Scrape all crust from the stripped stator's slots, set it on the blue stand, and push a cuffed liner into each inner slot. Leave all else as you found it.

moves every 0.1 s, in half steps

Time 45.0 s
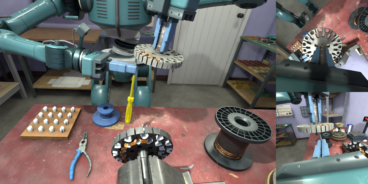C532 R501545348599510491493485401003e380535389 L515530352485599501561510422017e586494388

R503498500521504535500e500384460 L500490500501484499500
R506498500517504528500 L501490501501486501500
R503498500507502513500
L496490501
hold
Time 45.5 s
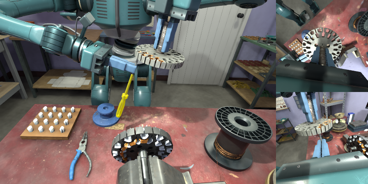C532 R501545348596528491492494400003e380518384 L516530352486599501568511427017e586494388

R503496503
R506480503 L496490501499500501500
R507470504499500499500
R503498506
R500528506
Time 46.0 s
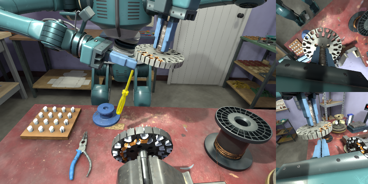C532 R501542348596527490491494401003e380516384 L516530352486599501567511427017e586494388

R501508504 L497492500
R506476503500498500500
R504490504
R501524504
R504508496
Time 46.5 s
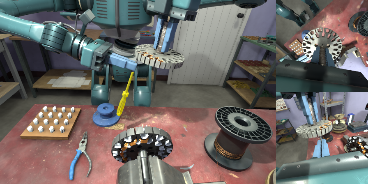C532 R501544348596527491492494400003e380518384 L516531352486599501567510427017e586494388

R510476487
R507490490
R501524499
R501510501
R506474500
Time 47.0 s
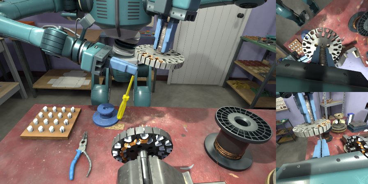C532 R501545346596527491492495400003e381520384 L516531351486599501568510427017e586494388

R506486500
R500522503
R493528513
R493510521
R501500504
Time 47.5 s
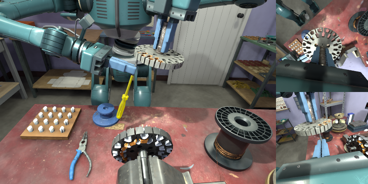C532 R501545348596527491492494400003e380520384 L516531352486599501567510427017e586494388

R510500484
R504500496
R496498518
R499498510
R507500487503500500500
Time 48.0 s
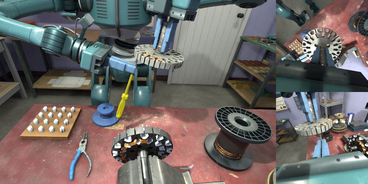C532 R501545348596527491492494401003e380520384 L516530352486599501567510427017e586494388

R510498484523504492500 L497490500501492501500
R507496496540508486500 L497490500501486501500
R501496501531506489500 L497490503501488501500
hold
hold
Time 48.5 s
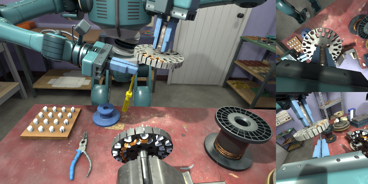C532 R502545347597522493489515402003e381524384 L515530351486599500573511432017e586494388

hold
R503480500
R503468500
R500494500
R497528500
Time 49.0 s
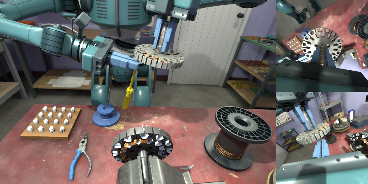C532 R502542347597522493489515402003e381522384 L516530351486599501573511432017e586494388

R499510499501502499500
R503474503 L497490503499506501500
R497488514501502496500 L499490504497528503500
R489522525501502490500 L499490504496552501500
R490508530501502487500 L497490503493566501500
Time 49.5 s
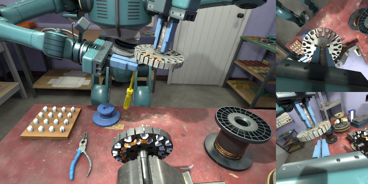C532 R501544349598519492489516402003e380527386 L516531351485599501559510420017e586494388

R497474531500500489500 L497490503490564501500
R500488523500500494500 L500492506493540501500
R497522508 L501492504499516501500
R497508500
R501474499
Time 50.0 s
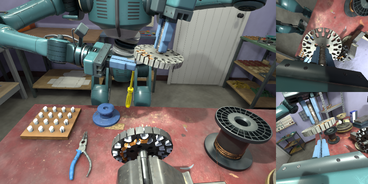C532 R501544354599513492489517402003e378531389 L515531351485599501533506406017e586496388

R506486500
R503520500
R492526500
R484510499
R497500500
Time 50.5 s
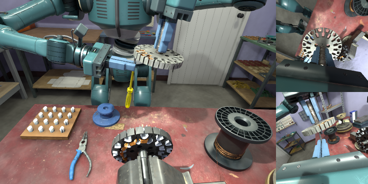C532 R500545354599514492489517402003e377532390 L515531351485599501533506406017e586496388

R514500500
R504498499e503492494
R487496496e492488503 L500490503501494499500e499492501
R496498482500500506500e503476489 L500490503506464500500e500488503
R514500466500500511500e523466472 L500490503510434499500e501486504
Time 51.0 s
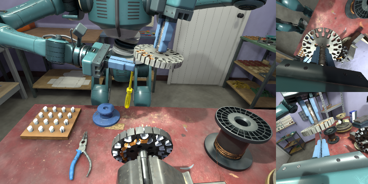C532 R500545352599515492489517402003e378529389 L515530352485599501543507410017e586495388

R511500460499500513500 L501492501508434500500e500488503
R496498467499500510500 L499490501507452501500e499490501
R497500486 L497490503504476501500e501498501
R510500501 Le500498500
R506500503
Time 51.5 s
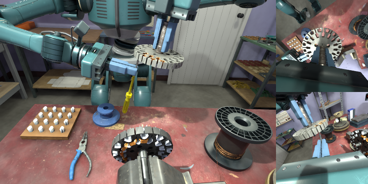C532 R502545346597521492489515402003e382525384 L516530351486599500573511433017e586494388

R492498497
R489498503
R496502516
R500512517
R500520508 L501490501500502500500
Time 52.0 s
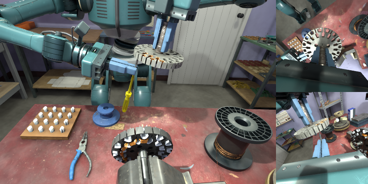C532 R501546348597521492489515402003e380525385 L515530352485599501573511432017e586494388

R510516501499500501500 L500490500497512500500
R520506503 L499490501497522500500
R518502504 L500492503499518501500
R507500504499500501500
hold
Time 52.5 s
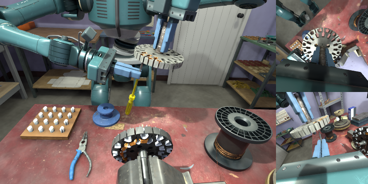C532 R504549348597522492488514402003e383526384 L515531352485599501564511424017e586494388

R499498501
R500496500
R503484500
R507470501501500501500 L500490500499502501500
R510460499
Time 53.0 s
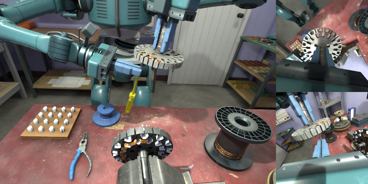C532 R505546348597523492488514402003e383522383 L515531351485599501564511424017e586494388

R511464497
R504500499
R497530500
R497510500 L499490501500500500500
R501472499
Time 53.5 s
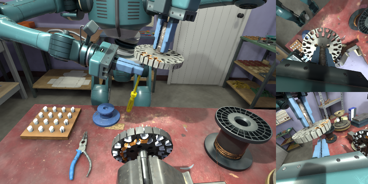C532 R506545348597523492488515402003e384522382 L515531351485599501564510424017e586494388

R497488497
R490524499 L500492503500506500500
R491510508501500496500 L500492503497528500500
R500474520503502492500 L497490503493552501500
R500488528503502489500 L499488504492564503500
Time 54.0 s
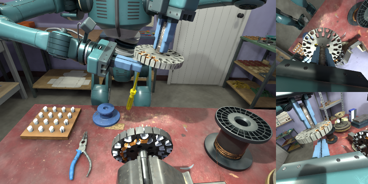C532 R505542349598520492489516402003e382522383 L515530351485599501549508413017e586495388

R496522527501502490500 L499490504493562501500e500500500
R493508516501500493500 L499492501494540500500e501498501
R496474504 L499490501497516500500e500498500
R496490501 Le501498501
R494524500
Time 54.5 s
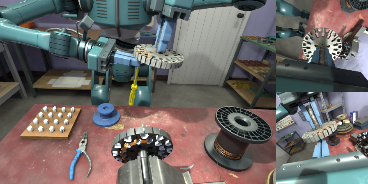C532 R504542353598516492489517402003e380526386 L515530351485599501521504402017e586495388

R497508500 L500492503
R503472500
R507486501
R504522501
R492526500
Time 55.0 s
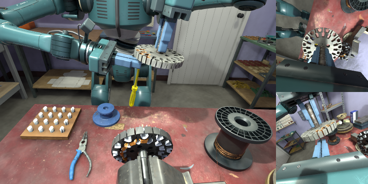C532 R505544353598516492489517402003e381528386 L516531352486599501521504402017e586496388

R483508500 L499490501
R497500500
R514500500
R506500500
R487496499 L500490503501496501500
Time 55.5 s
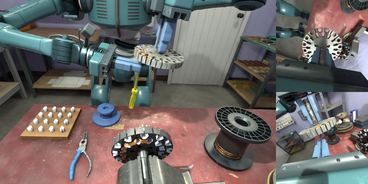C532 R504545353598516492489517402003e381530386 L516531351486599501521504402017e586495388

R496498490499500504500 L499490504504474501500
R517502483500500508500 L500490503508450500500
R516502473499500510500 L501492501508438500500
R499498470497500511500 L500492500508440500500
R500498483 L497490503506462500500
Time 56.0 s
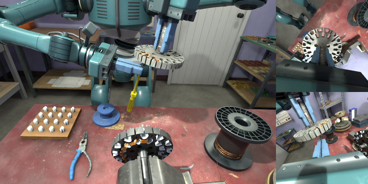C532 R505546348597522492489515402003e383525383 L516531351485599500560509420017e586495388

R514500503
R507502504
R490498496497500503500 L499490504500506503500
R487496499479496507500 L497490503499518501500
R499496507462492513500 L499492504497532500500e500498500
